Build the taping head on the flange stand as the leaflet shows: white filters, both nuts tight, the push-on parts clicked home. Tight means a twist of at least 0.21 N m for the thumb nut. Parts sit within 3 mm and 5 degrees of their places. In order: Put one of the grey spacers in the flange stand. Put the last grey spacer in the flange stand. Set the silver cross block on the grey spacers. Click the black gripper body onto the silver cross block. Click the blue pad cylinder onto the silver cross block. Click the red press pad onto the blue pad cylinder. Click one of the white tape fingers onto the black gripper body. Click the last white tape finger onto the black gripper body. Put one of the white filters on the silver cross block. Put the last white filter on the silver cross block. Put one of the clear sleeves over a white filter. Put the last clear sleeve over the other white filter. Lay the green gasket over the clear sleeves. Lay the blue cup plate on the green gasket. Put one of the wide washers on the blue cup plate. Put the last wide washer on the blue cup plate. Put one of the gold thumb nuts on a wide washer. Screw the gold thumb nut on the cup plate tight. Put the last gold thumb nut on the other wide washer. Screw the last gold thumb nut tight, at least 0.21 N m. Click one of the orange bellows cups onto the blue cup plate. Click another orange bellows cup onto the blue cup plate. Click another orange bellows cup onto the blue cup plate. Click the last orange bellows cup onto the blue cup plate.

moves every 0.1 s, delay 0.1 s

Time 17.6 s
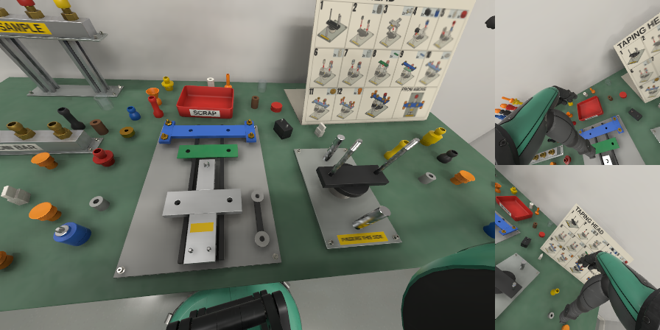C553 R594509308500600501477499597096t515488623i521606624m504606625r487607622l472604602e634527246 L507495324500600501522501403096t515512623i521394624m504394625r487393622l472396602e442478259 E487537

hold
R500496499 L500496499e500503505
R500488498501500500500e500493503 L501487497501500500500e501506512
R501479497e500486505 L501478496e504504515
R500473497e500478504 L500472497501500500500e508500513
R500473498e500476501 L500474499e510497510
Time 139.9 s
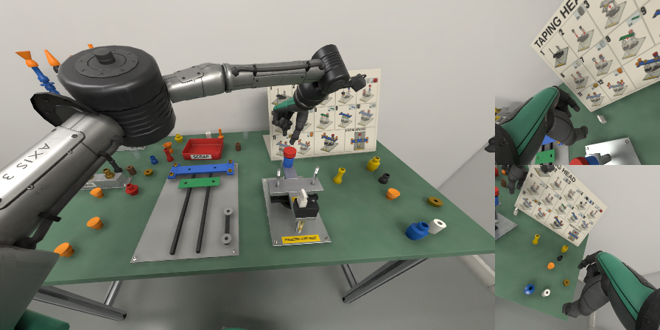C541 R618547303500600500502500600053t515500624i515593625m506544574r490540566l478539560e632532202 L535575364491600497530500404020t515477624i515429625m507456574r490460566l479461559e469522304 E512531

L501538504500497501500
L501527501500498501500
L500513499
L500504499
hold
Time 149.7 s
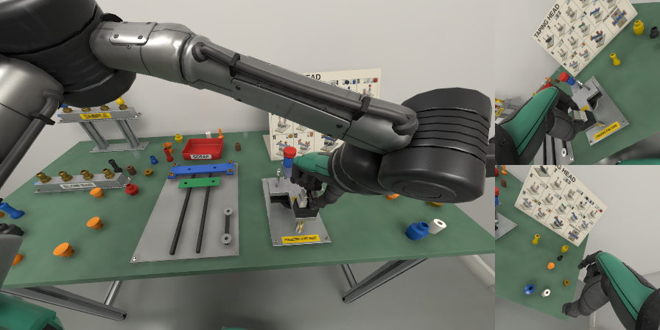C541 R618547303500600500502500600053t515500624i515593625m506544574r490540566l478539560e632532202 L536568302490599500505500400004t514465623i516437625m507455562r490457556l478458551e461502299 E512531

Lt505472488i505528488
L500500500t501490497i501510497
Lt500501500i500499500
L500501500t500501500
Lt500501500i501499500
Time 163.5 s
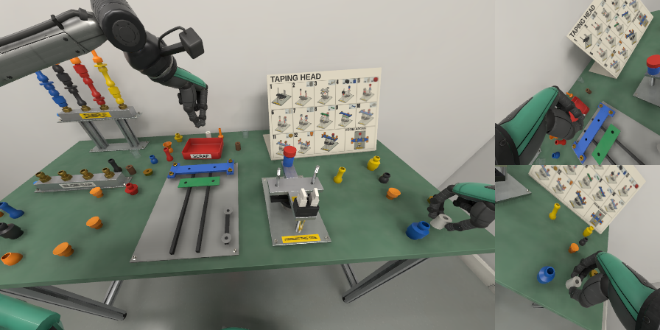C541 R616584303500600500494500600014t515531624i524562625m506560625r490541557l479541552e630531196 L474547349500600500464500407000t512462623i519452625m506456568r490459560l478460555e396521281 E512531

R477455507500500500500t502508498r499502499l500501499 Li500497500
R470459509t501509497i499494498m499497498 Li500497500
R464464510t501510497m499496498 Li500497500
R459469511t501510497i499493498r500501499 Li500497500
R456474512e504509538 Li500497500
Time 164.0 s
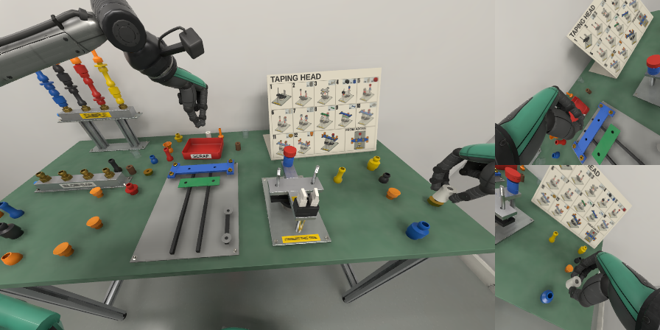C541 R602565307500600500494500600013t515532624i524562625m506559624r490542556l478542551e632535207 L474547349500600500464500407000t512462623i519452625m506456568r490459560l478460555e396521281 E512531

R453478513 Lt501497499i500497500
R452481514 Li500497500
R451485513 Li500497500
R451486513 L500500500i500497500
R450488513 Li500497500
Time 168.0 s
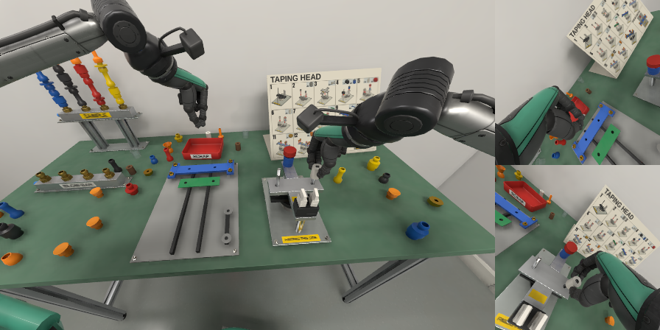C541 R544567322500600500494500600014t514532624i524562626m507560625r490543556l478542551e617544257 L474547349500600500464500407000t512462623i519453624m506456568r490459560l478460555e396521281 E512531

R499505499 Li500497500
R499505499t502508498i499493498m499496498 Li500497500
R499505499t502509498 Li500497500
R499506499t502510497m500495498 Li500497500
R500506499m500496498e501499498 Li500497500
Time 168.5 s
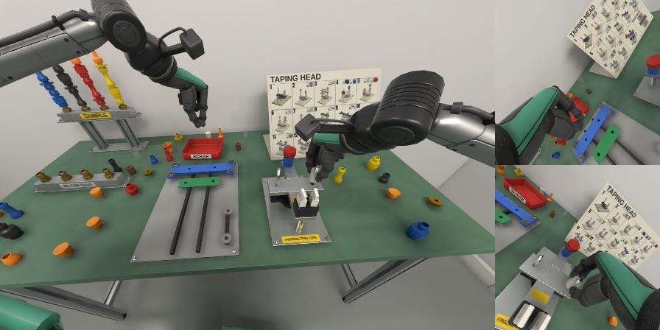C541 R544570322500600500494500600013t514532624i524562626m506559625r490543556l478542551e618546256 L474547349500600500464500407000t512462623i519453624m506456568r490459560l478460555e396521281 E512531

R500506499 Li500497500
R499505499 Li500497500
R499505499t502508498 Li500497500
R499505500t503509497 Li500497500
R499505500 Li500497500
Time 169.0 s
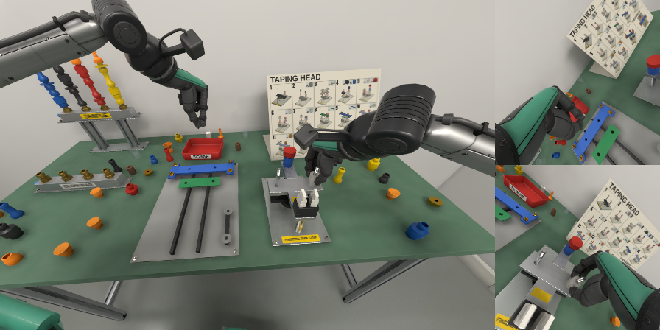C541 R544573323500600500494500600013t514532624i524562626m506559624r490543556l478542551e618546256 L474547349500600500464500407000t512462623i519453624m506456568r490459560l478460555e396521281 E512531

R500499500 Li500497500
R500499499 Li500497500
Li500497500
Li500497500
Li500497500
Li500497500
Rt502509498 Li500497500
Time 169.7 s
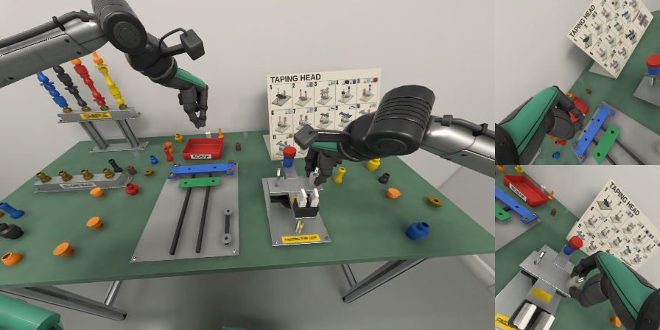C541 R545573322500600500494500600014t515531624i524562626m506560624r490543556l478542551e618546255 L474547349500600500464500407000t512462623i519453624m506456568r490459560l478460555e396521281 E512531

Rt501504499i499497499m500498499 Li500497500
R500500500t500499500i500501500m500501500 Li500497500
Li500497500
Rt500498500i500502500m500502500 Li500497500
Rt500498500i500502500m500502500
R500499500t500497500i500503500m500504500
Rt500494500i500507499m500508500r500499502l500499501
Ri500506500m500507501r500498506l501498505
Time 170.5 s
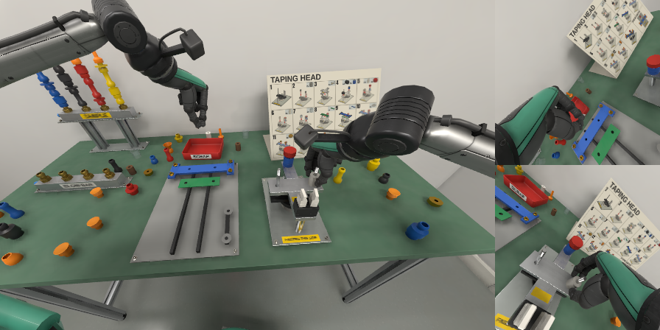C541 R545573323500600500494500600023t514527624i524567626m506565624r490543556l478541551e618546256 L474547349500600500464500407000t512462623i519453624m506456568r490459560l478460555e396521281 E512531

Ri500504500m500505501r500499505l500499504
Rr500499503l500499503
Rm500501500r500500502l501498503
R500493500t501499501m500501500r500500502
R500482500r500500502l501499503
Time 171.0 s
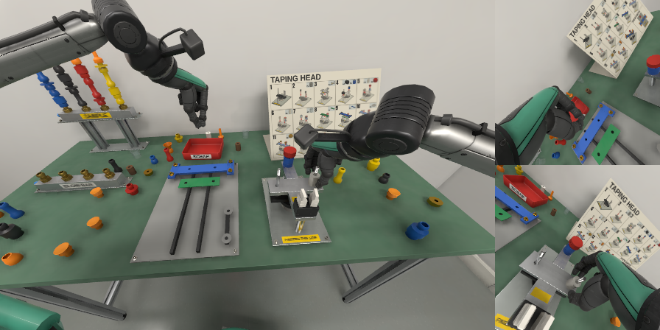C541 R545571323500600500494500600032t515523624i524571626m506570625r490541563l479538557e618546256 L474547349500600500464500407000t512462623i519453624m506456568r490459560l478460555e396521281 E512531

R503469501r500500502
R507459501500501500500r500500502
R519458503500502500500r500500502l500501501
R535466505499503500500
R546474506499503500500r500499501
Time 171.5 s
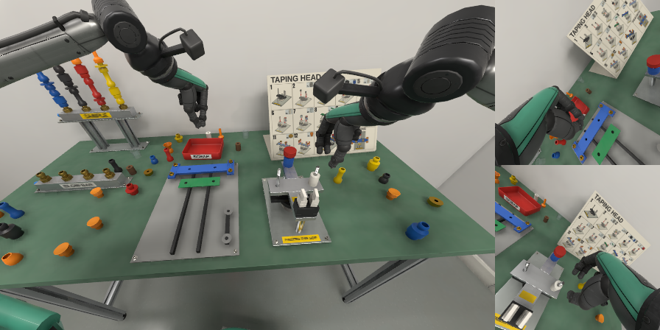C541 R555553324500600500497500600032t515523625i524571626m506570625r490541565l479539559e619539255 L474547349500600500464500407000t512462623i519453624m506456568r490459560l478460555e396521281 E512531

R550479507500503500500e515491477 Li500497500
R550483507500503499500
R549487506500503499500
R541494505
R530501504500502500500
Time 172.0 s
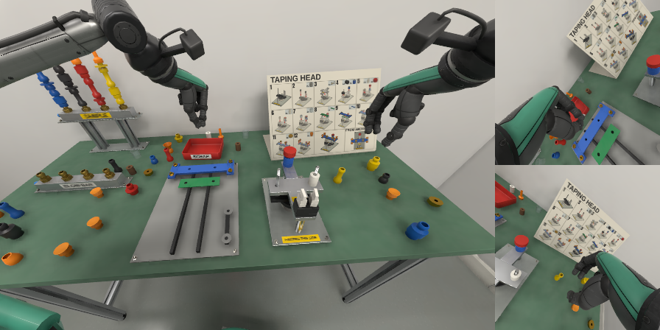C541 R578546327500600500501500600032t515523625i524571626m506570625r490540566l479539559e626537244 L474547349500600500464500407000t512462623i519453624m506456568r490459560l478460555e396521281 E512531

R517504502
hold
hold
hold
R500500500
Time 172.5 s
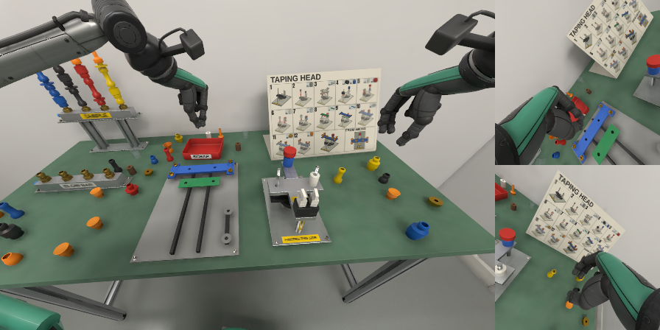C541 R582547328500600500502500600032t515523625i524571626m506570625r490540566l479539559e627537242 L474547349500600500464500407000t512462623i519453624m506456568r490459560l478460555e396521281 E512531

Li500497500 B500501501
B501504507
B502511517
B502520528
Li500497500 B502528539
Li500497500 B503534550
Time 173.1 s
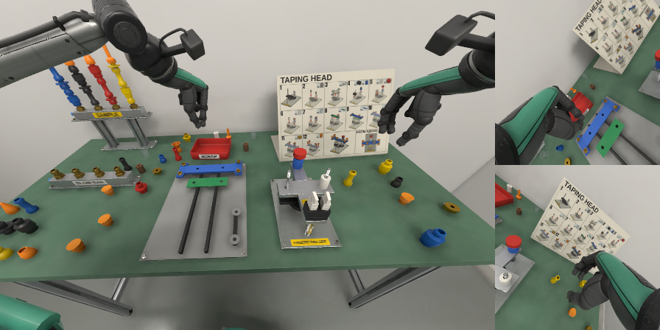C541 R582547328500600500502500600032t515523625i524571626m506570625r490540566l479539559e626537242 L474547349499600500464500407000t512462623i519453624m506456568r490459560l478460555e395521281 E512531

Li500497500 B504540560
Li500497500 B504546567
Li500497500 B504550573
Li500497500 B504553578
Li500497500 B503555581
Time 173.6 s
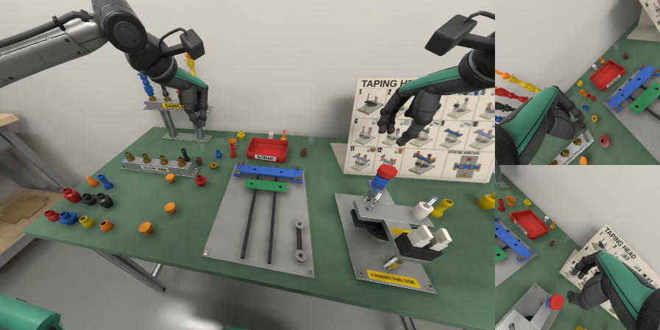C541 R582547328500600499502501600032t515523625i524571626m506570625r490540566l479539559e626537242 L474547349500600500464500407000t512462623i519453624m506456568r490459560l478460555e396521281 E512531

Li500497500 B503556581
Li500497500 B504555580
Li500497500 B504552577
Li500497500 B504549572
Li500497500 B503545566
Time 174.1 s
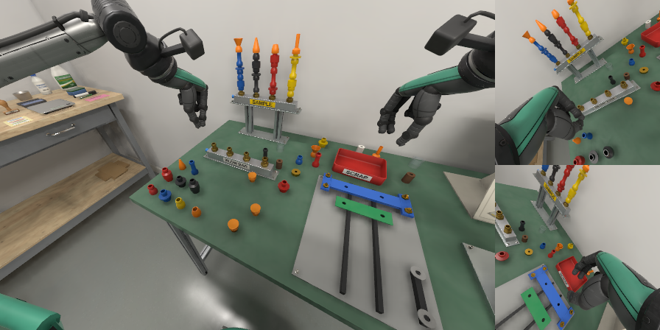C541 R582547328500600499502501600032t515523625i524571626m506570625r490540566l479539559e627537242 L474547349500600500464500407000t512462623i519453624m506456568r490459560l478460555e396521280 E512531

Li500497500 B503540558
Li500497500 B503533549
Li500497500 B503526539
Li500497500 B502519528
Li500497500 B502511516
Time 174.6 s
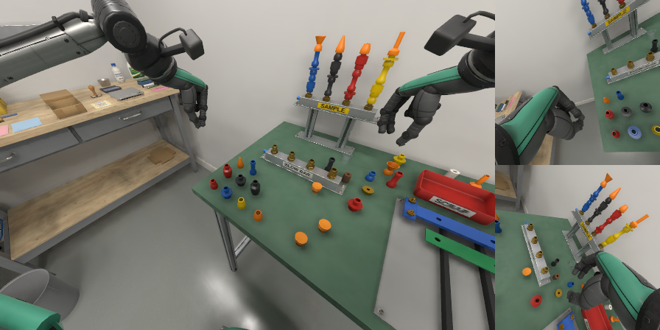C541 R582547328500600499502501600032t515523625i524571626m506570625r490540566l479539559e626537243 L474547349500600500464500407000t512462623i519453624m506456568r490459560l478460555e395521280 E512531

Li500497500
Li500497500
Li500497500
Li500497500
R498499500 Li500497500
